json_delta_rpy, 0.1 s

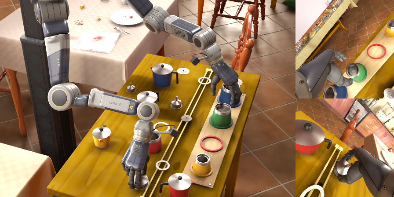R 487 -425 20, 0 0 -100, -3 -100 0, 50, tips 15 12 124, 24 77 125, 7 77 125, -10 41 58, -21 40 53. L 666 -6 129, 0 0 -100, -95 30 0, 71, tips 15 -4 125, 24 -90 126, 7 -90 126, -10 -40 66, -21 -39 60. Base. Camera 908 -1452 1159, -29 76 -59, 93 36 0

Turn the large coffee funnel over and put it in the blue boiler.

{"right": {"position": {"x": -0.7, "y": 1.7, "z": 8.4}, "grip": 0.37, "ring": {"ring_x": 0.1, "ring_y": 0.7, "ring_z": -1.4}, "little": {"little_x": -0.3, "little_y": 0.8, "little_z": -1.7}}, "left": {"position": {"x": -7.5, "y": 0.6, "z": 4.3}, "rotation": {"roll": -2.8, "pitch": -1.1, "yaw": -1.0}, "grip": 0.77}}
